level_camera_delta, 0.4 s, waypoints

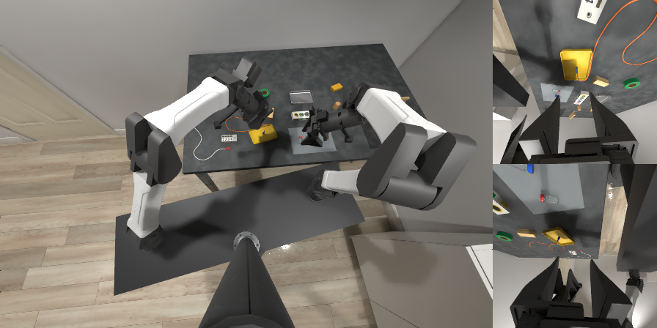R 221 545 322, -70 69 15, -21 1 -98, 56. L 31 548 390, 53 82 21, -41 4 91, 55. Camera 1480, 0 93 36, 100 0 0

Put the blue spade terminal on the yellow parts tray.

R500500500500500500500 L495494495499500501500
